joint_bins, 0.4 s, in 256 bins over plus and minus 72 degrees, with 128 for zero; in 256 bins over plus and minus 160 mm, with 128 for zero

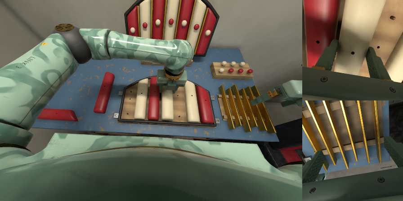R joints 27 110 -36 125 -105 76 4, 333 -459 104, 1 -1 -100, -1 -100 1, 110. L joints 90 2 -95 96 112 -104 126, 402 -63 49, 0 0 -100, -1 -100 0, 52. Torso joints 267. Base. Head 3 66. Camera 155 3 472, 41 2 -91, 5 -100 0

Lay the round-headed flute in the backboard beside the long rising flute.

128 128 128 128 128 128 128 255 126 128 127 127 126 129 128 96 128 128 128 128 128 128
